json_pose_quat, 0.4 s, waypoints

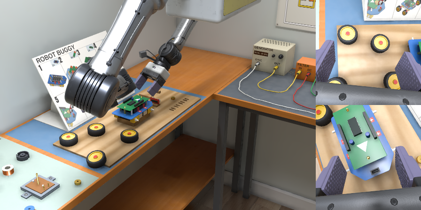R 337 -88 963, 21 74 -64, 96 -28 -1, 76. L 312 224 1038, 78 -17 -61, -21 -98 0, 94. Base. Camera -602 1200 1672, 51 -74 -44, -83 -56 -1
{"right": {"position": [0.337, -0.088, 0.963], "rotation": [0.257, -0.724, -0.544, -0.337], "gripper": 0.076}, "left": {"position": [0.312, 0.224, 1.038], "rotation": [0.047, 0.892, -0.094, 0.441], "gripper": 0.094}, "base": [0.000, 0.000, 0.000]}

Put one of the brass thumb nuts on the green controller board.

{"right": {"position": [0.332, -0.125, 0.954], "rotation": [0.144, -0.854, -0.402, -0.295]}, "left": {"position": [0.311, 0.224, 1.038]}}
